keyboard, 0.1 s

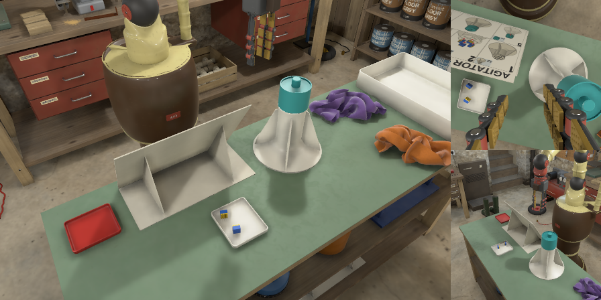R 80 444 853, -1 100 0, 65 1 76, 48. Camera 1637, -1 68 73, 100 2 0

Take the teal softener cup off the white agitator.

> d21 f6 w10 q2
